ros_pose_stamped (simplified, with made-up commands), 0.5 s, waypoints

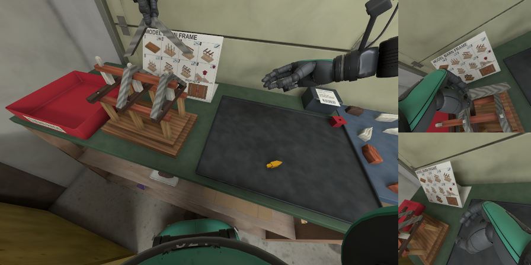R 477 -251 230, 0 87 -49, 94 -16 -29, 30, tips 15 25 125, 24 69 126, 6 69 125, -10 40 66, -21 39 59. L 557 76 371, -13 -5 -99, -97 19 11, 15, tips 15 -35 126, 21 -65 128, 3 -65 128, -10 -40 67, -22 -39 59. Base. Camera 136 -7 446, 62 -6 -78, -9 -100 1
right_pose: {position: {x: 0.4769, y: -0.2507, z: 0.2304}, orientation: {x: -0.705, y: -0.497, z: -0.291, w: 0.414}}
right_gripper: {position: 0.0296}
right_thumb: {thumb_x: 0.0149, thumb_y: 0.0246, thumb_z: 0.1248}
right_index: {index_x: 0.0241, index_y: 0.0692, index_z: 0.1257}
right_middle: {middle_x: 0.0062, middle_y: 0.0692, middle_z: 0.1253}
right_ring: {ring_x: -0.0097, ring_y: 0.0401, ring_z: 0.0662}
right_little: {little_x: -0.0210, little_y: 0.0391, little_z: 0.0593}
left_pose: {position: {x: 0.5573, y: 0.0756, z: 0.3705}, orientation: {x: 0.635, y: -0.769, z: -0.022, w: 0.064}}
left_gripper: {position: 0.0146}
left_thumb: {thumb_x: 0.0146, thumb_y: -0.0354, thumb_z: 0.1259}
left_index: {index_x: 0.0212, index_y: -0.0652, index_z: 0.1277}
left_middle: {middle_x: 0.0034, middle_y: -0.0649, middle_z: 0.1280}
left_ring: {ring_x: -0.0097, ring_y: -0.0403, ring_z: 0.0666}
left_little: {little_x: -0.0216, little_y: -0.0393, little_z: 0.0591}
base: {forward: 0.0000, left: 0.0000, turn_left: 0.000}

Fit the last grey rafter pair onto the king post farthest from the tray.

right_pose: {position: {x: 0.4772, y: -0.2507, z: 0.2318}, orientation: {x: -0.704, y: -0.497, z: -0.292, w: 0.414}}
right_gripper: {position: 0.0294}
right_thumb: {thumb_x: 0.0148, thumb_y: 0.0248, thumb_z: 0.1248}
right_index: {index_x: 0.0237, index_y: 0.0693, index_z: 0.1257}
right_middle: {middle_x: 0.0056, middle_y: 0.0695, middle_z: 0.1255}
right_ring: {ring_x: -0.0098, ring_y: 0.0401, ring_z: 0.0663}
right_little: {little_x: -0.0216, little_y: 0.0388, little_z: 0.0594}
left_pose: {position: {x: 0.5727, y: 0.1578, z: 0.3684}, orientation: {x: 0.827, y: -0.562, z: -0.013, w: 0.030}}
left_gripper: {position: 0.0005}
left_thumb: {thumb_x: 0.0151, thumb_y: -0.0550, thumb_z: 0.1195}
left_index: {index_x: 0.0208, index_y: -0.0563, index_z: 0.1256}
left_middle: {middle_x: 0.0044, middle_y: -0.0557, middle_z: 0.1245}
left_ring: {ring_x: -0.0097, ring_y: -0.0404, ring_z: 0.0667}
left_little: {little_x: -0.0214, little_y: -0.0393, little_z: 0.0591}
base: {forward: -0.0001, left: -0.0001, turn_left: 0.000}
